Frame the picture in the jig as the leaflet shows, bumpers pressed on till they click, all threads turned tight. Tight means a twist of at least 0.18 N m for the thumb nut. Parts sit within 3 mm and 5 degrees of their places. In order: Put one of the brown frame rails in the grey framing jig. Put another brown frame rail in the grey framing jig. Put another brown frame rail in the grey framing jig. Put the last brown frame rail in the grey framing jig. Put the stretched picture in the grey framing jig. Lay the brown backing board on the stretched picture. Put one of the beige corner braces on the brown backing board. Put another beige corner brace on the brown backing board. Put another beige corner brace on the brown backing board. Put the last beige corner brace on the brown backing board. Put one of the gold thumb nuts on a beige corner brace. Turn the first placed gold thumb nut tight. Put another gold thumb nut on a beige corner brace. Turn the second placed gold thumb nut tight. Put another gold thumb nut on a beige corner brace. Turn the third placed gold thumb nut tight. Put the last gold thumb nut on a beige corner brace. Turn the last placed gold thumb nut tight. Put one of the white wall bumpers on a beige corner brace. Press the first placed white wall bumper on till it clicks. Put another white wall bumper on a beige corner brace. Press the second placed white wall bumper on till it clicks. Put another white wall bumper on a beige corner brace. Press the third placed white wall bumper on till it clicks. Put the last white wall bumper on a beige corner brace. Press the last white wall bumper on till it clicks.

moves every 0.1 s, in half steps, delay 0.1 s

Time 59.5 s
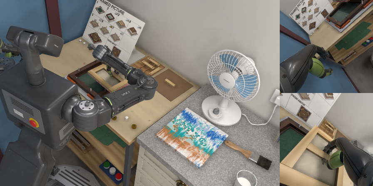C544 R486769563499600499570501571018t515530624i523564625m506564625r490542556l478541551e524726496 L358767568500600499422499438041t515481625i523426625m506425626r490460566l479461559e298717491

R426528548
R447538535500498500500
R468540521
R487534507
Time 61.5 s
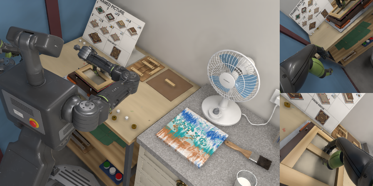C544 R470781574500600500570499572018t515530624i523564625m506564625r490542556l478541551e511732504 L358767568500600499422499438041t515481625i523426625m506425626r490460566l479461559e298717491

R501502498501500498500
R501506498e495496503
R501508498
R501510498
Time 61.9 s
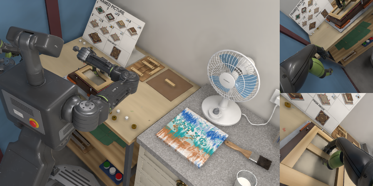C544 R470782574502600501569498572018t515530624i523564625m506564625r490542556l478541551e511732505 L358767568500600499422500438041t515481625i523426625m506425626r490460566l479461559e298716491

R501514496
R501514498
R501514498
R501512498
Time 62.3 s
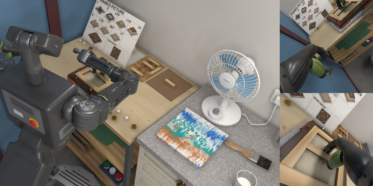C544 R470786574502600501569498572018t515530624i523564625m506564625r490542556l478541551e511734504 L358767568500600499422499438041t515481625i523426625m506425626r490460566l479461559e298716491

R500508497
R501502498
R501498498
hold
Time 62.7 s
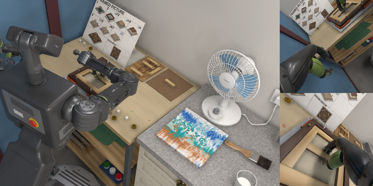C544 R470787574502600501569498572019t515530624i523564625m506564625r490542556l478541551e510735504 L358767568500600499422500438041t515481625i523426625m506425626r490460566l479461559e298716491

hold
Rt501511497i499493498m500494498
Rt500501500i500499500m500499500
Rt500498500i500502500m500502500
Rt500496500i500504500m500504500
Rt500492500i500510500m500509500r500499502l500499501
Rt500492500m500508500l501497503
Ri500505500r500499506l501498505
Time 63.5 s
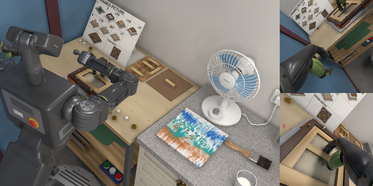C544 R470787574502600501569498572029t515525624i523569626m506569625r490542557l478541551e510735504 L358767568500600499422500438041t515481625i523426625m506425626r490460566l479461559e298716491

Rr500499504
R502488497
R507474498t500501501i500498500m501499500r500500505l500500504
R523458500t500503500r500500504
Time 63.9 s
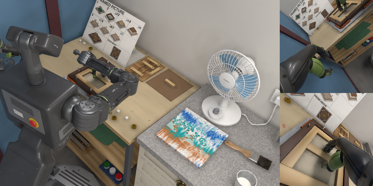C544 R470786573502600501569498572039t515519624i523574626m506574625r490540562l479539556e511734504 L358767568500600499422500438041t515481625i523426625m506425626r490460566l479461559e298716491

R544446499t501512499i500494499m500495499r500500501l500500501
R571440500t500505499i500497499m500498499r500500501l500500501e546460478
R597444500t501512497i500493498m500493498r500500499l501500499
R614452501499502502500t500502500i500498500m500498500r500500501l501500501
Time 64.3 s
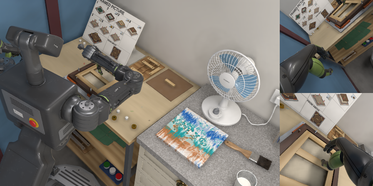C544 R482775574502600501569498572027t515527623i523569625m506570624r490540565l478539559e520726499 L358767568500600499422500438041t515481625i523426625m506425626r490460566l479461559e298716491

R624462501t501508498i500496499m500496499r500501498l500501498
R627476501t499492502i500504501m500503501r500500501l500500501
R630488501500502500500m500503501e546490452
R630500501e537492460
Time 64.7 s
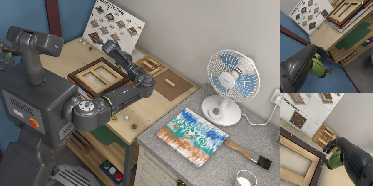C544 R505768574501600500570499571019t516532622i523566624m506567624r490541564l479539558e529724491 L359767568500600499422500438041t515481625i523426625m506425626r490460566l479461559e298716491

R630508501500502500500e531500461
R627518501500502500500e523506467
R627524501
R627530501500502500500
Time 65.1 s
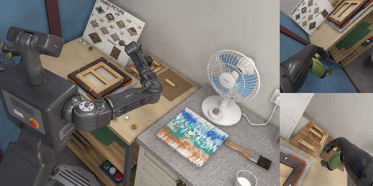C544 R533770575500600500571500570031t515524624i523570625m506570625r490540566l479539560e536724483 L358767568500600499422500438041t515481625i523426625m506425626r490460566l479461559e298716491

R627532501
R617534501
R604532501501502498500
R582528499
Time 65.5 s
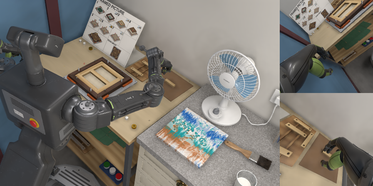C544 R560777575500600499572501570031t515524624i523570625m506570625r490540566l479539560e537727481 L359767568500600499422500438041t515481625i523426625m506425626r490460566l479461559e298716491

R557520499
R530510501
R510502500
hold
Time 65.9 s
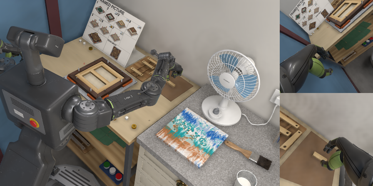C544 R573782575500600500572500569031t515524624i523570625m506570625r490540566l479539560e534729485 L359767568500600499422499438041t515481625i523426625m506425626r490460566l479461559e298716491

R500498497
hold
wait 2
R498498499
hold
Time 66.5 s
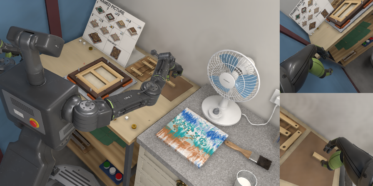C544 R573782576500600500572500569031t515524624i523570625m506570625r490540566l479539560e534729485 L359767568500600499422499438041t515481625i523426625m506425626r490460566l479461559e298716491

hold
hold
R500508497
R500520497499502502500
R502530497
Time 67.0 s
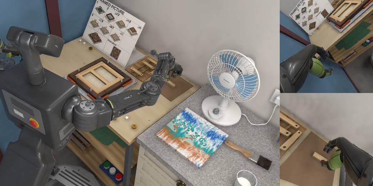C544 R573783576500600500572500569031t515524624i523570625m506570625r490540566l479539560e533730486 L358767568500600499422499438041t515481625i523426625m506425626r490460566l479461559e298716491

R501534498
R500530497
R500520497t500505500i500496500m500496500
R501510498502500501500
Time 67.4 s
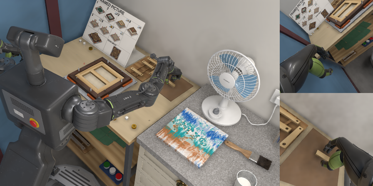C544 R573789576500600499573501569031t515524624i523570625m506570625r490540566l479539560e532732486 L359767568500600499422499438041t515481625i523426625m506425626r490460566l479461559e298716491

R501504498t500505500i500496500m500496500
Rt500504500i500496500m500496500
Rt500504500i500496500m500496500
Rt500504500i500496500m500496500
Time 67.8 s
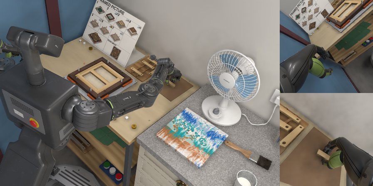C544 R573791576499600499573501569021t515530624i523565625m506565625r490540566l479539560e531733487 L358767568500600499422499438041t515481625i523426625m506425626r490460566l479461559e298716491

Rt500504500i500496500m500496500
Rt500501500i501500500m499500500
Rt501509497i499496498m500497498r500500499l500500499
Rt502517493i499493497m500493496r500500497l501500497
Rt502522492i498490497m500490496
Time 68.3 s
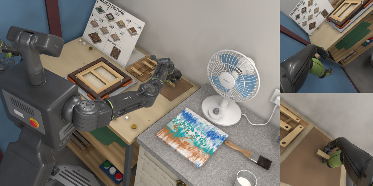C544 R573791576499600499573501569014t515533624i524562625m506562625r490540565l479539559e531733487 L358767568500600499422499438041t515481625i523426625m506425626r490460566l479461559e298716491

Rr500500497l501501497
R500490497t502520493i498490497r500500497l501500497
R494480498m499490496r500500497l500500498e508484496
R480460497r500500497l500500498
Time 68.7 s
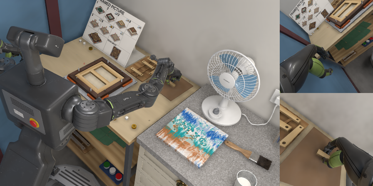C544 R573790575499600499573501569013t515534624i523562625m507562625r490540561l480539555e532733486 L359767568500600499422499438041t515481625i523426625m506425626r490460566l479461559e298716491

R460444496
R434430496r500501497l500501498
R414422496500498500500
R398426496
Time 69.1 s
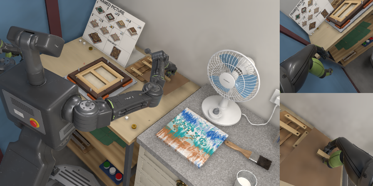C544 R562778575500600500573501569013t515534624i523562625m506562625r491540558l479540553e536728482 L359767568500600499422499438041t515481625i523426625m506425626r490460566l479461559e298716491

R388440496r499501499l500501499
R380456497e494480511
R376472496499498502500e487482523
R371484495t501519493r500501499l500501499e480490528
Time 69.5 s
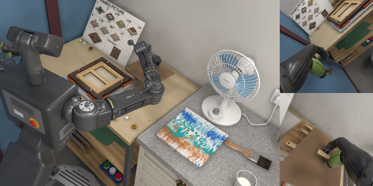C544 R538767575500600500572500569013t515534624i523562625m506562625r490541557l478541552e537723482 L358767568500600499422499438041t515481625i523426625m506425626r490460566l479461559e298716491

R368494495499498502500e473500534
R368498495e465500544
R371504495
R371508495499498502500
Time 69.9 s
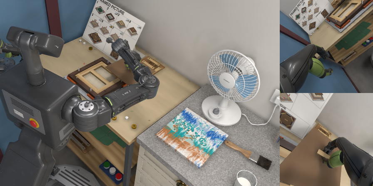C544 R510767574500600499571501570013t515534624i523562625m506562625r490542556l478542551e532722489 L358767568500600499422499438041t515481625i523426625m506425626r490460566l479461559e298716491

R370508496
R378518495500498500500
R387522495e440508544
R410530495
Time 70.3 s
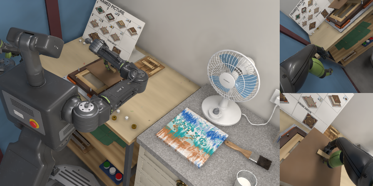C544 R479771573500600499570501571013t515534624i523562625m506562625r490542556l478542551e517725502 L358767568500600499422499438041t515481625i523426625m506425626r490460566l479461559e298717491

R438532497
R467534497
R487522497
R500510497
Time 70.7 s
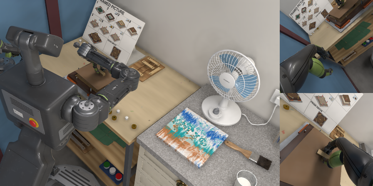C544 R470777573500600499571500571013t515534624i523562625m506562625r490542556l478542551e511728505 L358767568500600499422500438041t515481625i523426625m506425626r490460566l479461559e298716491

hold
R501498498
hold
R500498497500498500500
R500502497503496500500
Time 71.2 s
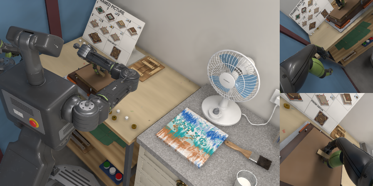C544 R470778573500600499570501571013t515534624i523562625m506562625r490542556l478542551e511729505 L358767568500600499422499438041t515481625i523426625m506425626r490460566l479461559e298716491

R498508499504496498500
R498510499
R500510497
R501508498
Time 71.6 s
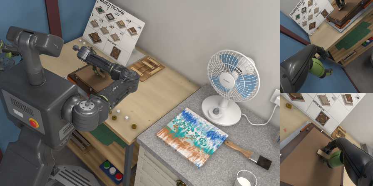C544 R470781573501600501569499573013t515534624i523562625m506562625r490542556l478542551e511731505 L358767568500600499422500438041t515481625i523426625m506425626r490460566l479461559e298716491

R501506498
R501504498
R501504498
R501504498
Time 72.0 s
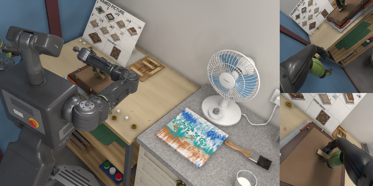C544 R470782573501600501569499573013t515534624i523562625m506562625r490542556l478542551e511731504 L358767568500600499422500438041t515481625i523426625m506425626r490460566l479461559e298716491

R501504498
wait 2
Rt500514495i499492497m500493497r500501500
Rt500505499i500497499m500497499
R500498497t500499500i500501500m500501500r500499500
Rt500497500i500503500m500503500r500499500
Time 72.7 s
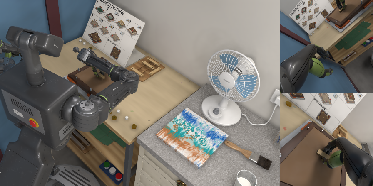C544 R470783574501600501569499573013t515534624i523562625m506562625r490543556l478542551e511732504 L358767568500600499422500438041t515481625i523426625m506425626r490460566l479461559e298716491

Rt500495500i500505500m500505500
R501498498t500489500i500509500m500509500r500499504l500498504
Rt500492500i500506500m500506500r500499503l500499503
Rr500499507l501498506
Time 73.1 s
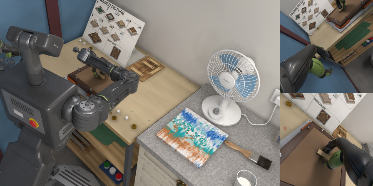C544 R470783573501600501569499573026t515527624i523568625m506568625r490541557l478541552e511732504 L358767568500600499422500438041t515481625i523426625m506425626r490460566l479461559e298716491

Rl500500503
R502488497l500500503
R502474497r500500502l500500502
R508454493500494500500r500500502
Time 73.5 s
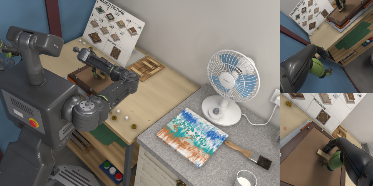C544 R470782573501600501569499573033t515523624i523571625m506571625r490540564l478540557e511732504 L358767568500600499422500438041t515481625i523426625m506425626r490460566l479461559e298716491

R517432485500486500500e529458490
R530414475500478500500l501500501
R542404467500470500500
R552406460499464502500l500499501
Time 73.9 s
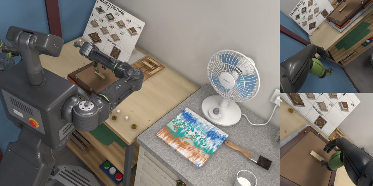C544 R474766570501600501559499581033t515523624i523571625m506571625r490540566l479540559e521722499 L358767568500600499422500438041t515481625i523426625m506425626r490460566l479461559e298716491

R556406455497458500500
R555412457497458500500e563456433
R551422459497462500500
R540440468499470502500
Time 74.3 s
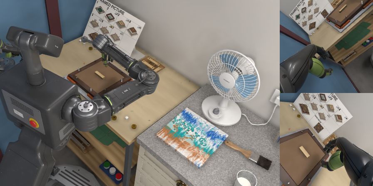C544 R484749562500600500536500593033t515523624i523571625m506571625r490540566l478539560e532715488 L359767568500600499422500438041t515481625i523426625m506425626r490460566l479461559e298716491

R529460477500478500500
R517478488500488500500l501500500
R507490495
hold
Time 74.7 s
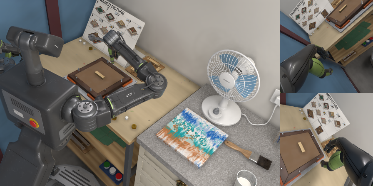C544 R491740557500600500520500598033t515523624i523571625m506571625r490540566l478539560e538712480 L358767568500600499422500438041t515481625i523426625m506425626r490460566l479461559e298716491

hold
hold
hold
R504500498
hold
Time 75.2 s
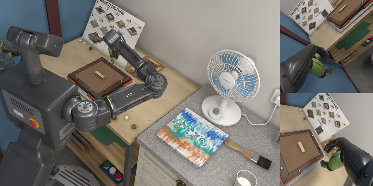C544 R491740557500600499520501598033t515523624i523571625m506571625r490540566l479539560e538711480 L358767568500600499422500438041t515481625i523426625m506425626r490460566l479461559e298716491

hold
hold
B500500497
B500500491
B500500481
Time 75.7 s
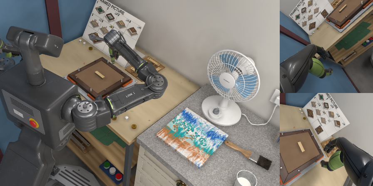C544 R492740556500600499521501598033t515523624i523571625m506571625r490540566l479539560e539712478 L360767568500600499421500439041t515481625i523426625m506425626r490460566l479461559e299716492

B500500471
B501500462
B501500455
B501500447
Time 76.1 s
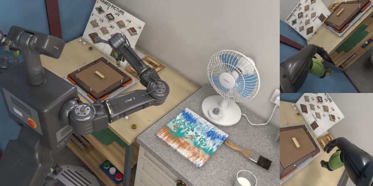C544 R502740548500600499531501595033t515523624i523571625m506571625r490540566l479539560e540712465 L372767574500600499415500448041t515481625i523426625m506425626r490460566l479461559e303716505

B501500439
B501501433
B501501428
B501500425
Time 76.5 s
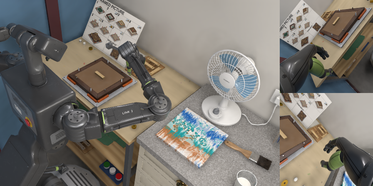C544 R519740530500600499549501587033t515523624i523571625m506571625r490540566l479539560e540712442 L396767582500600499406500465041t515481625i523426625m506425626r490460566l479461559e315716528

B501500422
B501500419
B501500418
B501500419
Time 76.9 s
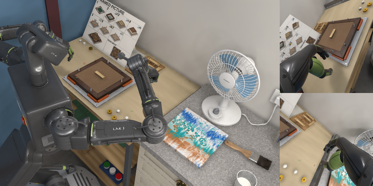C544 R532740508500600500566501575033t515523624i523571625m506571625r490540566l479539560e535712421 L423767584500600499401499486041t515481625i523426625m506425626r490460566l479461559e330716546

B501500421
B501501423
B501501427
B501500432
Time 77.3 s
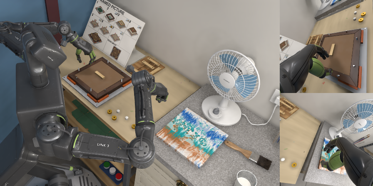C544 R541740477500600500584501555033t515523624i523571625m506571625r490540566l479539560e520712389 L456767579499600499401499512041t515481625i523426625m506425626r490460566l479461559e360716569

R500498497 B501500439
B501500445
B500500453
B500500461
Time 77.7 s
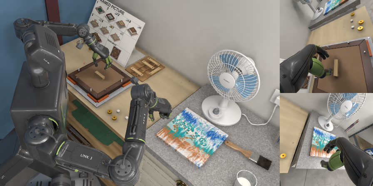C544 R543740456499600500592501540033t515523624i523571625m506571625r490540566l479539560e507712373 L477767572499600499404499529041t515481625i523426625m506425626r490460566l479461559e379716577

B500500469
B501500479
B500500489
hold
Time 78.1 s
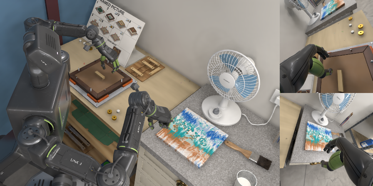C544 R543740448500600500594500534033t515523624i523571625m506571625r490540566l479539560e501712368 L484767568499600500406499535041t515481625i523426625m506425626r490460566l479461559e387716580

hold
hold
hold
hold
L512496507500494500500
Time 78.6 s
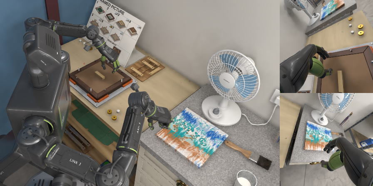C544 R543740448500600500594501533033t515523624i523571625m506571625r490540566l479539560e501712368 L484767568499600499406500535041t515481625i523426625m506425626r490460566l479461559e388716580

L528496522501486498500t500494500i500505500m500506500
L550496543500474497500
L569496558498464496500i500505500
L586498568499456494500t500496499i500501500m500502499
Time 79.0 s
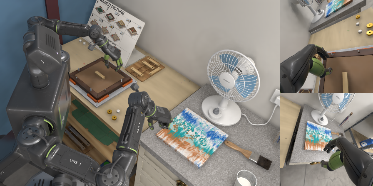C544 R543740448500600500594500533033t515523624i523571625m506571625r490540566l479539560e501712368 L490767573500600499403500525032t515477625i523429625m506430626r490460566l479461559e392715583

L596502576502450494500t501491498i500504499m500505498r500499498l500499498e578500534
L600506580502448494500t500499500i500501500m501500500r500499500l500499500e589508532
L599510581502450494500t500502500l500500501
L597516580503450492500m500498501r500500501
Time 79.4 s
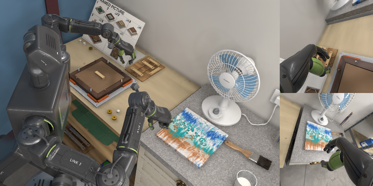C544 R543740448500600500594501533033t515523624i523571625m506571625r490540566l479539560e501712368 L511768589504600499401503490022t515470623i523433625m506434624r490460565l478461558e409715589

L596522579505450494500t500502500
L596528579505450494500
L593532576504450495500
L586532568504454495500
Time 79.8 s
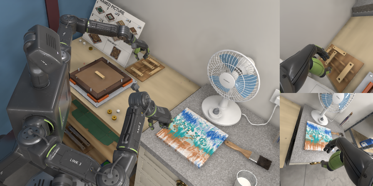C544 R543740448499600500594501533033t515523624i523571625m506571625r490540566l479539560e501712368 L535774608507600503413508451027t515474624i523432625m506432625r490459566l478461560e437717592

L575528560507460495500
L552522544505470497500
L532514528504480498500
L514504514
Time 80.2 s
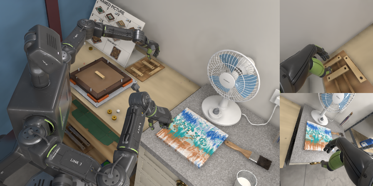C544 R543740448499600500594501533033t515523624i523571625m506571625r490540566l479539560e501712367 L549780619508599506427510432028t515474624i523432625m506432625r490459566l478461560e451720590

hold
hold
hold
L498506499501500498500
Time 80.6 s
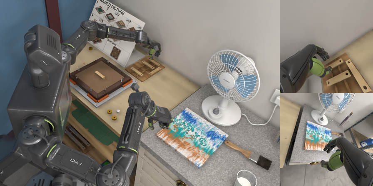C544 R543740448499600500594501533033t515523624i523571625m506571625r490540566l479539560e501711367 L551781621508599508430511429028t515474624i523432625m506432625r490459566l478461560e454721589

L498518499
L497528498
L497532498
L497526498
